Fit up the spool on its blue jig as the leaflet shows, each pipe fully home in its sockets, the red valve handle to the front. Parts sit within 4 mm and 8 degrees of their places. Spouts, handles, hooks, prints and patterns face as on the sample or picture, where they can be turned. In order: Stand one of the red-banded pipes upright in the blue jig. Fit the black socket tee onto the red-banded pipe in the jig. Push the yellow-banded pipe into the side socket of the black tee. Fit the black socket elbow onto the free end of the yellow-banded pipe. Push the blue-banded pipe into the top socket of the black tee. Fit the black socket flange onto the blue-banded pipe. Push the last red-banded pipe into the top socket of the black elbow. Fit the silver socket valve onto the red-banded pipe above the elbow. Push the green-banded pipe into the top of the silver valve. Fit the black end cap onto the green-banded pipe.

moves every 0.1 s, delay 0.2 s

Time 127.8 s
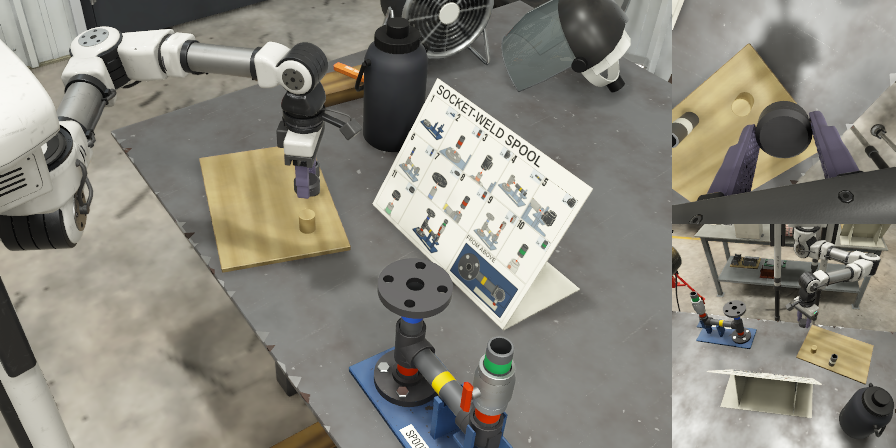C541 R488715523500600500482500402045e404666550

R530481449
R530481449
R529481448
R529481448
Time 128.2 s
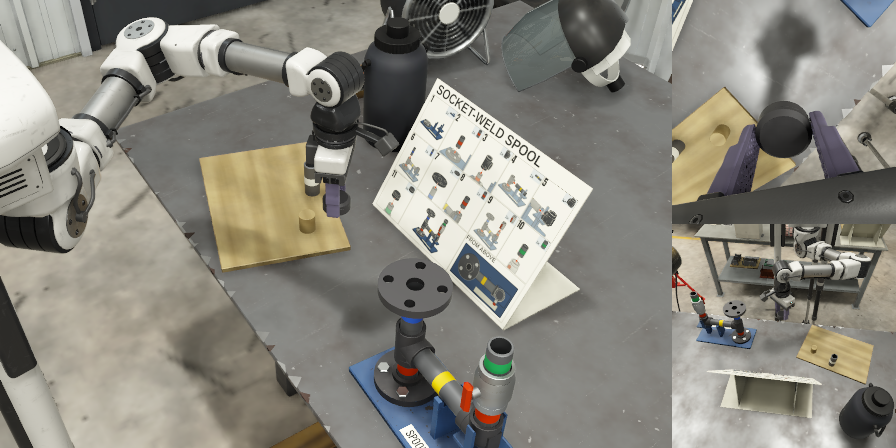C541 R502706497500600500482500402045e426660545

R530482448
R530483448
R530483447500501499500
R530483447
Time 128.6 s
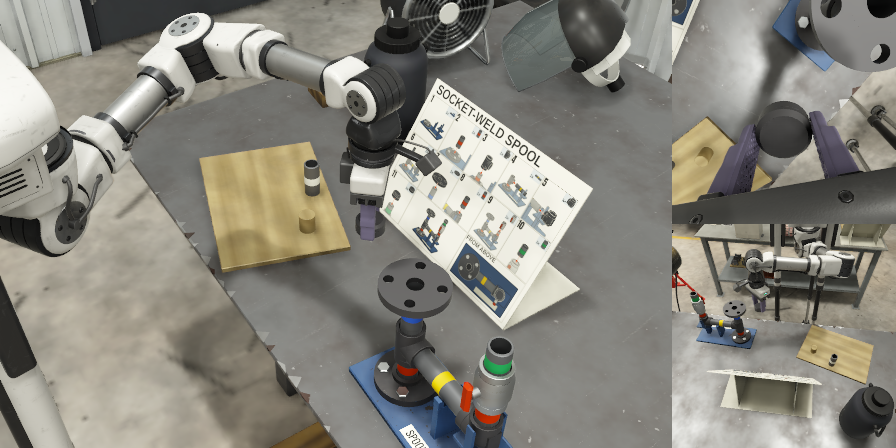C541 R515698474500600500482500402045e447653533

R530483448
R530483448e535493453
R530484448e533495449
R530484447
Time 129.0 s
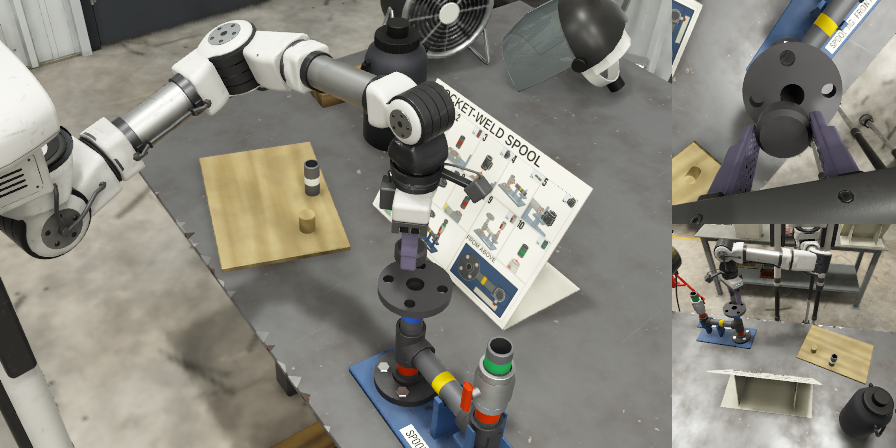C541 R528690451500600500481500402045e465647515

R530485447
R529487449
R527493454
R523499462
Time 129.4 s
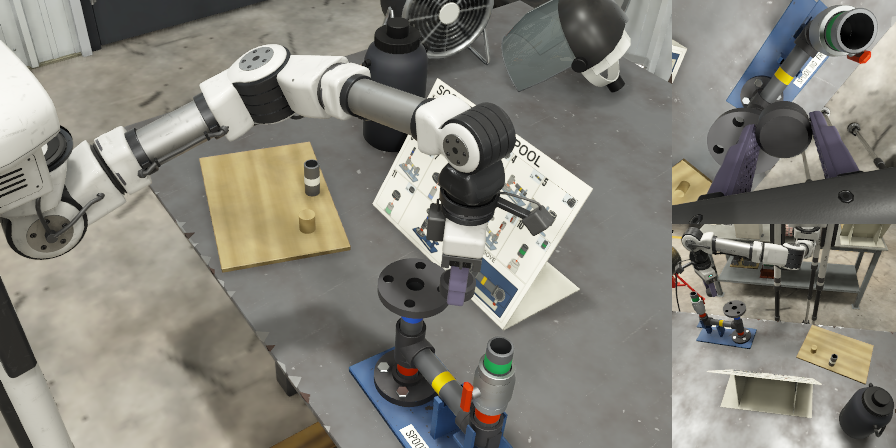C541 R541684428500600500481500402045e478645490

R515508475
R508512488
R504509497
hold
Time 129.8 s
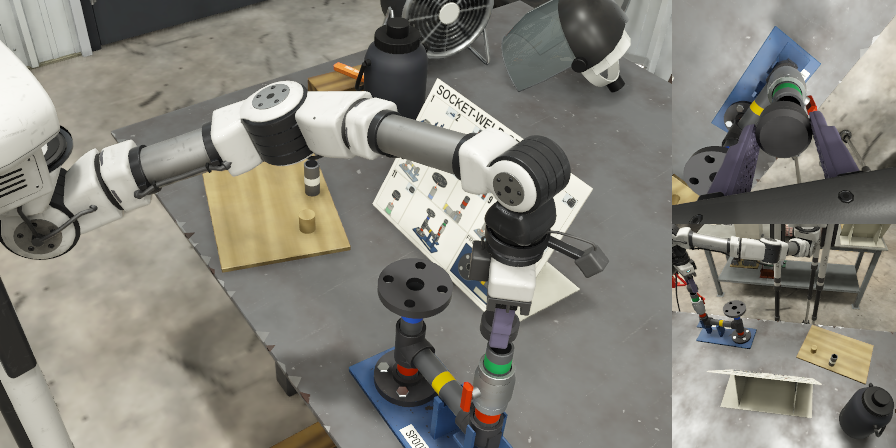C541 R550683410500600500481500402045e483646468

hold
hold
R500501501
R499503501499500501500
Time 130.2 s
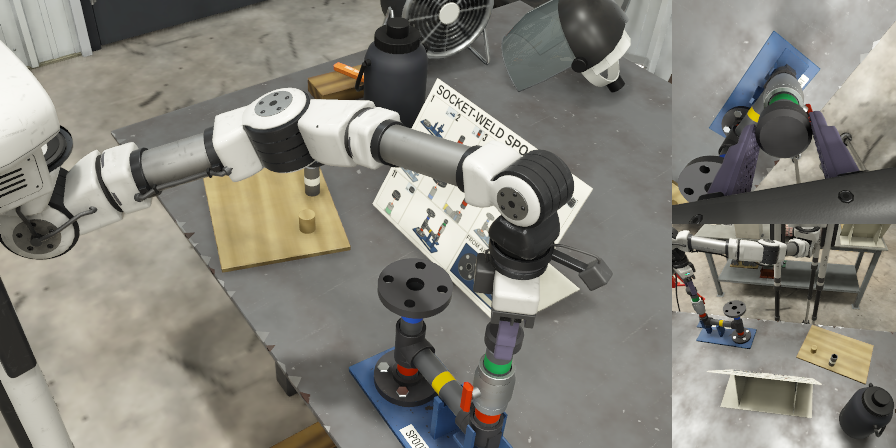C541 R551685409501600500481500402045e484647467

R499505500
R500504500
R500502500
R500503500
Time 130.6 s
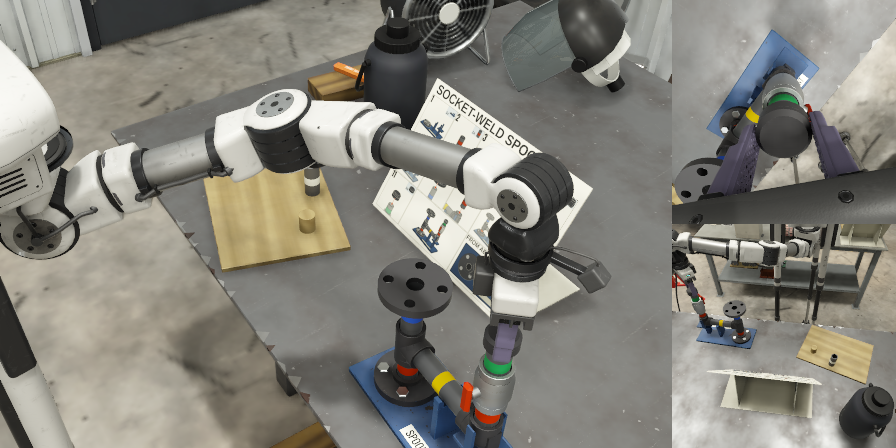C541 R551687410500600499481499402045e484648468

R500504500
R500505501
R499505500
R499505500
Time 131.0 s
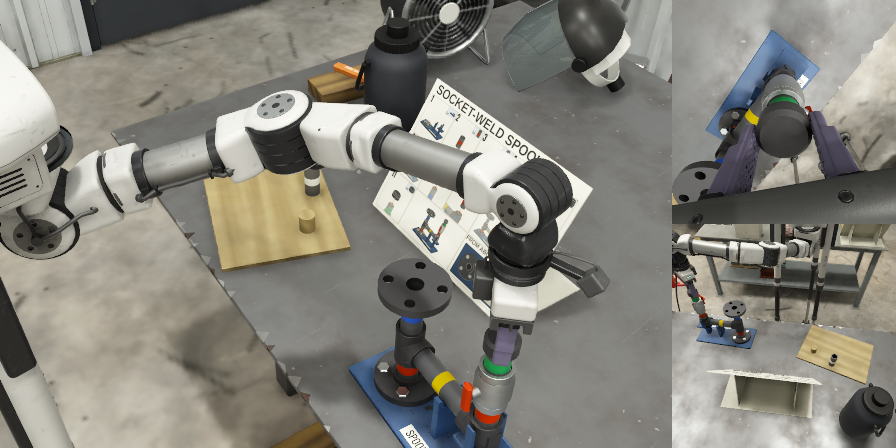C541 R551689410500600499481499402045e484649469

R500505500
R500505500
hold
hold
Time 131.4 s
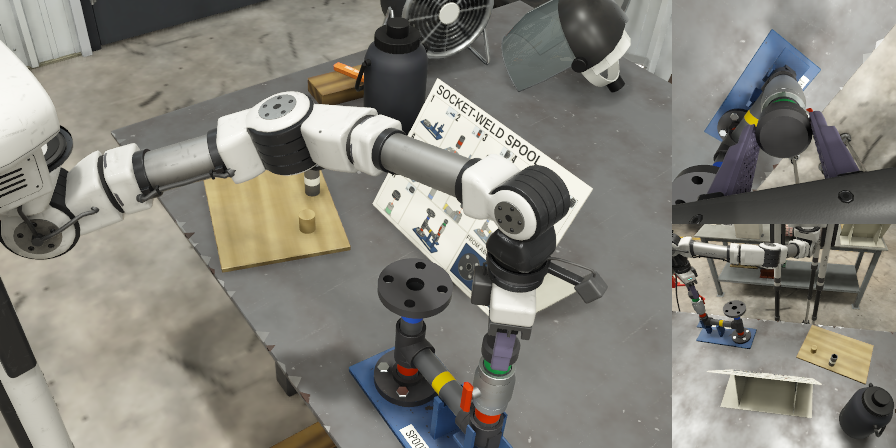C541 R551691410500600499481499402045e485650470

R500500500
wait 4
R500500500500500500510
hold
hold
hold
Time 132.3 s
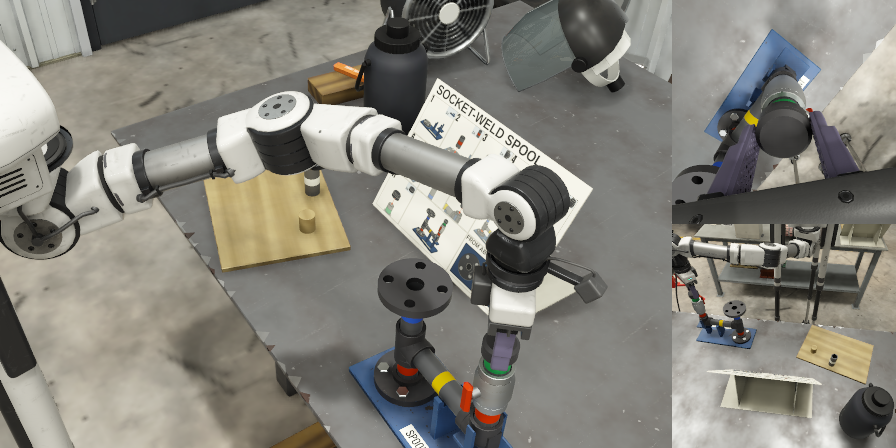C541 R551691410500600499481499402045e484650470

hold
hold
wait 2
R500494500
R500486500
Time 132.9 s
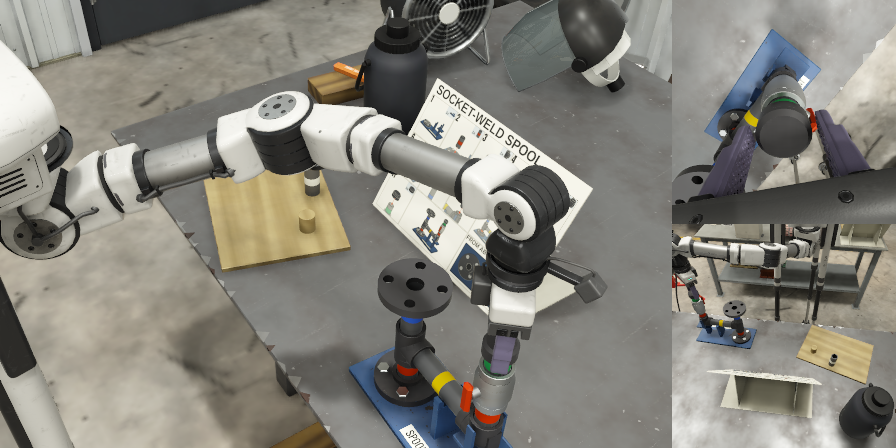C541 R551691410500600499481499402055e484650470

R500476500
R500468500
R500464500
R500466500
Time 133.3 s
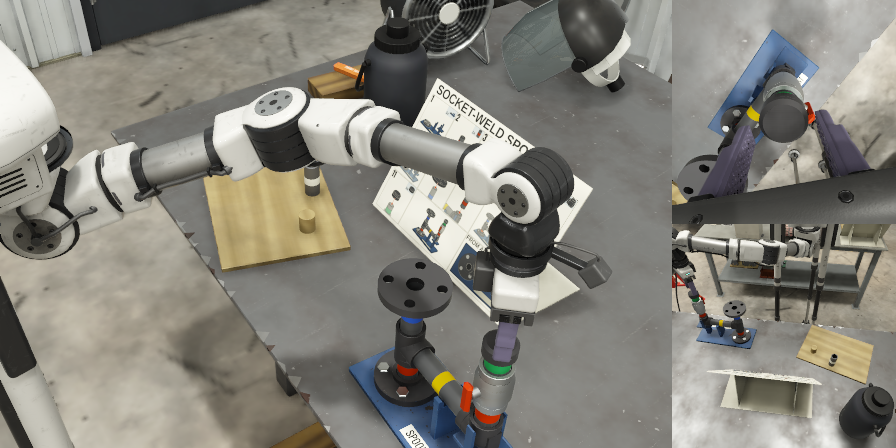C541 R551683410500600499481499402055e484647468

R500474500
R500482500
R500491500
R500497500
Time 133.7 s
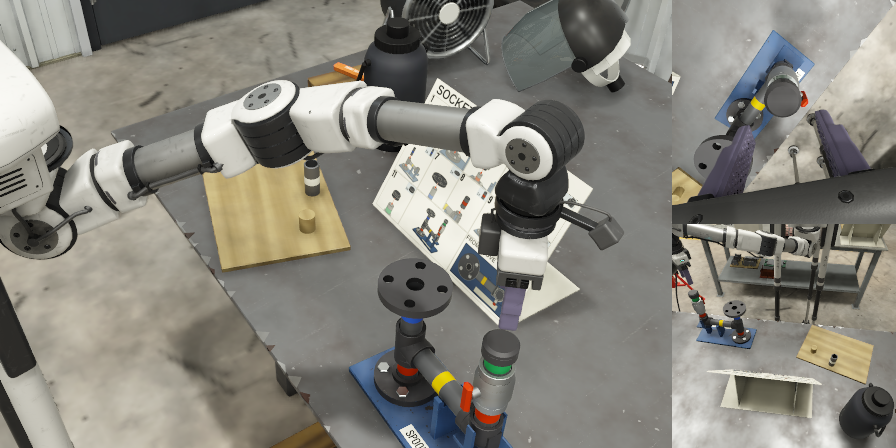C541 R551670410500600499481499402055e482641462

hold
hold
hold
hold
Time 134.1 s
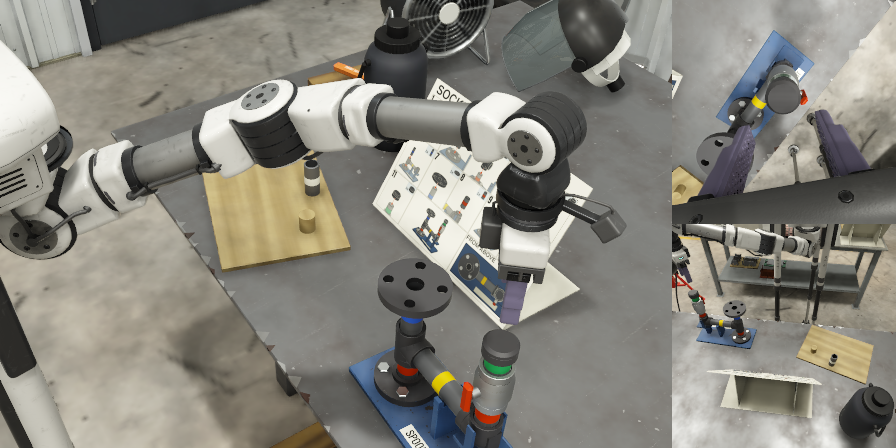C541 R551668410500600499481499402055e481640460

hold
hold
hold
hold
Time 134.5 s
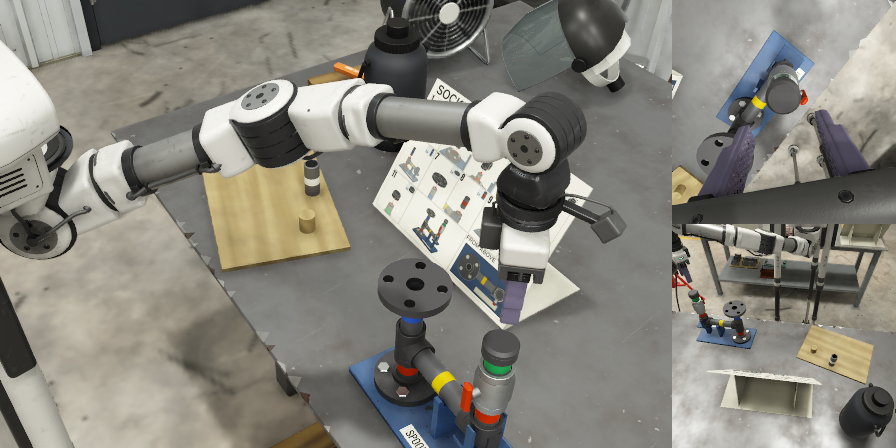C541 R551669410500600499481499402055e481640460

hold
hold
hold
hold
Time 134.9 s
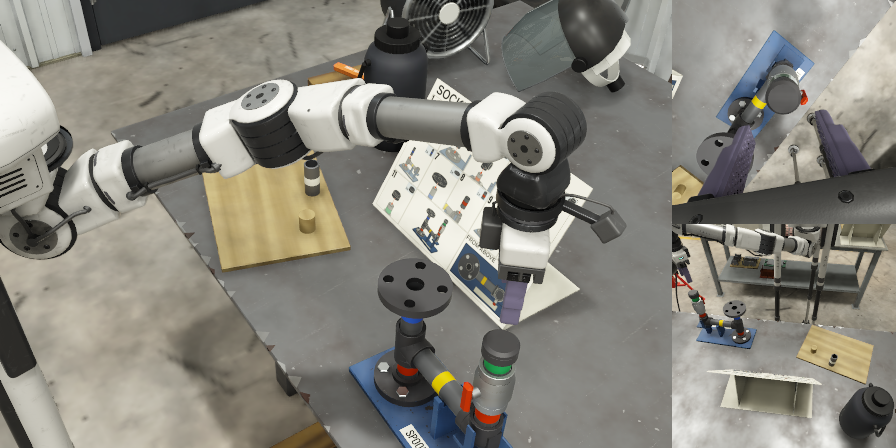C541 R551669410500600499481499402055e481640460

done
